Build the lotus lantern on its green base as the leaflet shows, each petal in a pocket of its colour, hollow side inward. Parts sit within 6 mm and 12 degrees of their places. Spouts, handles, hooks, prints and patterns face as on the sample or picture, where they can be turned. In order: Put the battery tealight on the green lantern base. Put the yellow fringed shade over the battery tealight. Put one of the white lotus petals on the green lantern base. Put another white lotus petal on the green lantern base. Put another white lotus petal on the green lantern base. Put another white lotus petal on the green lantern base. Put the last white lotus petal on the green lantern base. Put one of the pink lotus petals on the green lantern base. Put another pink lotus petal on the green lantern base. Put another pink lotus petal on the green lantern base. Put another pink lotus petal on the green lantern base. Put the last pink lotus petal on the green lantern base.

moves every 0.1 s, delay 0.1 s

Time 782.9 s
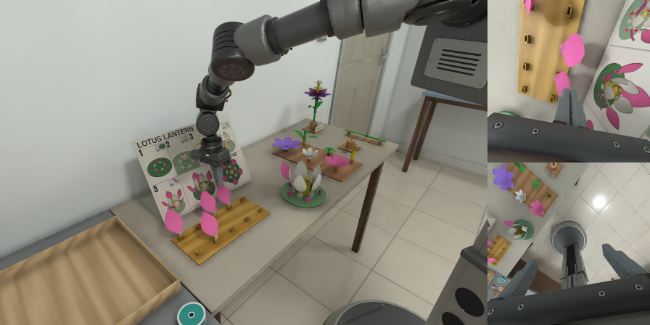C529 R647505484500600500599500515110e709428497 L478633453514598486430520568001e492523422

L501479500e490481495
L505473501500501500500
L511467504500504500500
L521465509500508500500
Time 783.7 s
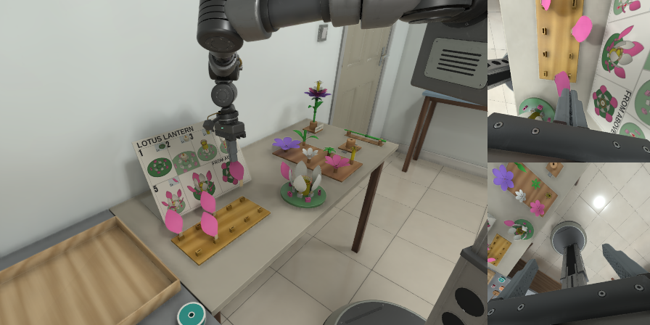C529 R647505483500600500599500515110e709428497 L495612460510598485447518583001e487508421

L552487524501519501500e513492528
L552489524501519501500e517493534
L553490524501519500500
L552490523500519500500
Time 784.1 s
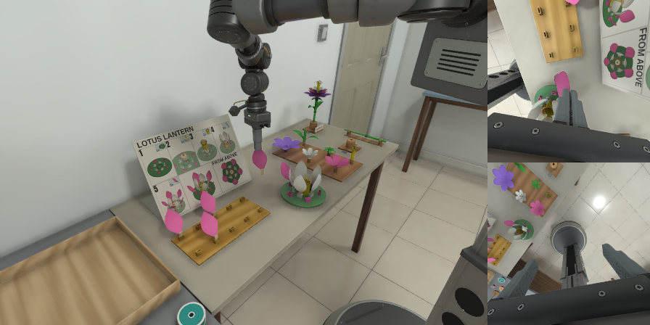C529 R647505483500600500599500515110e709428497 L516607470505599485471516594001e493505434

L552490524500519500500
L552490524500519500500
L553490524500519500500
L553490524500519500500e540489542
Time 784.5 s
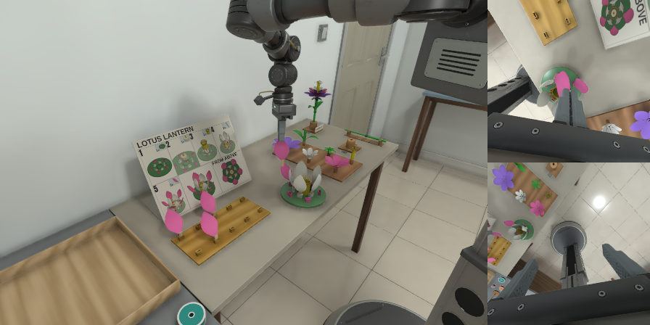C529 R647505483500600500599500515110e709428497 L537603480501599484497516599001e505504449

L552490524499519500500e546483543
L551491524499519500500e548487539
L552494523499519500500e549494533
L547506519499519500500
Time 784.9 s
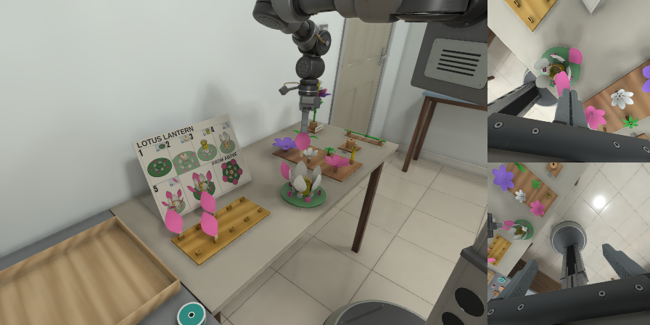C529 R647505484500600500599500515110e709428497 L558600489496598483523517596001e524500464

L535526513499519501500
L521542505499517500500
L509547499499515500500
L499543496499511500500
